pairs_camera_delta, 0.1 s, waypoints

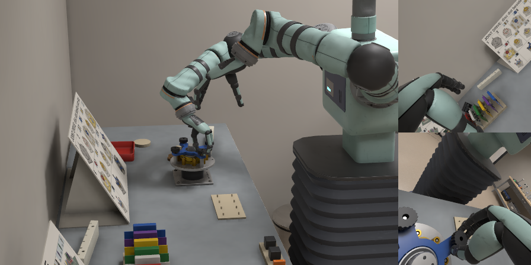R 8 54 2039, -1 94 35, 79 22 -58, 20, tips 12 23 104, 18 57 105, 3 55 105. L 47 -67 1531, -1 94 34, 99 -3 11, 81, tips 13 10 103, 18 -89 104, 3 -90 105. Base. Camera 859, 0 -94 -34

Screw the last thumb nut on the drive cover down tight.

R: position x=+0 y=-1 z=+2 rotation rx=-0.7 ry=+36.0 rz=+13.4 grip=-15 thumb thumb_x=+2 thumb_y=+6 thumb_z=-1 index index_x=-1 index_y=-4 index_z=-1 middle middle_x=+0 middle_y=-2 middle_z=+0 | L: position x=-1 y=+0 z=+0 rotation rx=-0.1 ry=+0.1 rz=-0.2 | base forward=+0 left=+0 turn_left=-0.1
